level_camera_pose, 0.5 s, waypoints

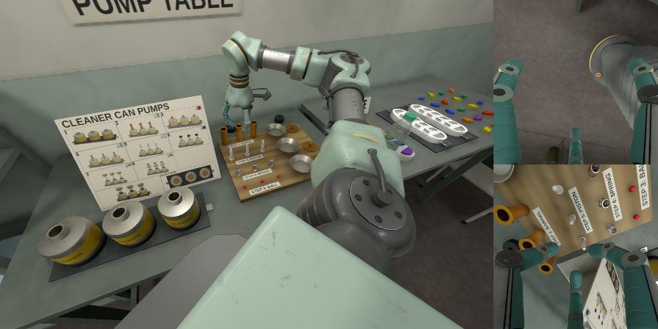R -23 399 560, -1 100 -1, -56 -1 -83, 45, tips 0 -35 146, 25 14 145, -25 14 145. L -458 380 -196, 0 100 0, 35 0 94, 142, tips 0 82 147, 71 -41 147, -71 -41 147. Base. Head -50 48. Camera 567, 0 74 67, 100 0 0
R494600390499600499444499417045t500500500i500500500m500500500 L386595201500600500535500594142t500500500i500500500m500500500 B500500500 E500500

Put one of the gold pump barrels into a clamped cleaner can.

R485605409500600500446500416055t500500501i506504502m494503502
